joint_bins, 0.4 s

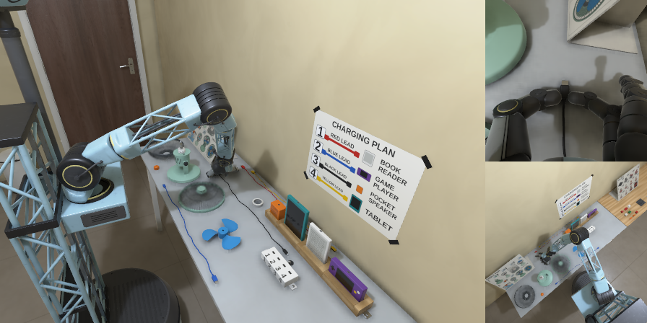R joints 15 62 37 108 34 10 -38, 675 325 10, 7 62 -78, 99 8 15, 10, tips 0 -20 157, 30 102 173, 0 13 160, -30 112 166. Torso joints 500. Base. Camera 206 -1011 940, 36 78 -52, 91 -41 2

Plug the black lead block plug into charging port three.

128 122 128 131 129 130 131 0 128 136 123 128 125 130 128 117 119 128 124 130 128 128 128 128
